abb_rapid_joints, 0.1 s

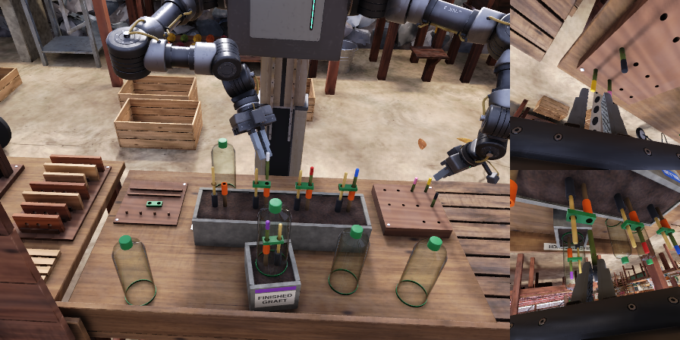R joints 80 21 -95 126 -63 -54 144, 492 -21 1071, 58 42 -70, -59 81 0, 9. L joints 82 66 -124 84 -66 22 -40, 320 524 914, -37 -26 -89, 56 -83 0, 21. Torso joints 881. Base. Camera 1316 35 1689, -77 -8 -63, -11 99 2
T_ROB_R: MoveAbsJ [79.8,21.3,-95.5,126.0,-62.5,-53.7,143.5], vmax, fine, tool0;
T_ROB_R: g_MoveTo 8.5;
T_ROB_L: MoveAbsJ [82.2,66.3,-123.6,84.5,-66.1,21.9,-40.3], vmax, fine, tool0;
T_ROB_L: g_MoveTo 21.0;
Set_torso [881.4];
Set_base [0.0,0.0,0.0];

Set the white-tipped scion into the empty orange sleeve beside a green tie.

T_ROB_R: MoveAbsJ [79.8,21.4,-95.5,126.1,-62.5,-53.7,143.4], vmax, fine, tool0;
T_ROB_R: g_MoveTo 8.0;
T_ROB_L: MoveAbsJ [81.2,65.8,-123.6,83.9,-65.1,21.9,-40.2], vmax, fine, tool0;
